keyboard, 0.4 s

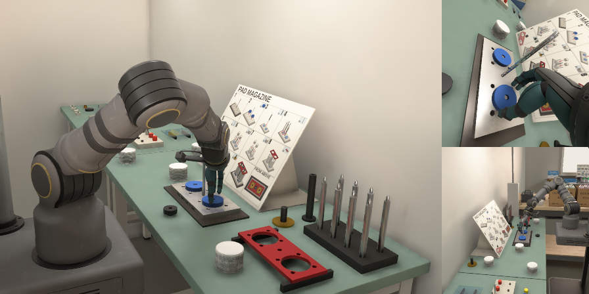R -4 444 1054, -1 100 0, 19 0 98, 54, tips 13 3 104, 20 69 105, 5 70 105. Base. Camera 1340, 1 29 96, 100 -3 0

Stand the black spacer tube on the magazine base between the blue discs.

> d65 r34 s34 e6 z15 thumb 0 -2 0 index 0 7 0 middle 0 6 0
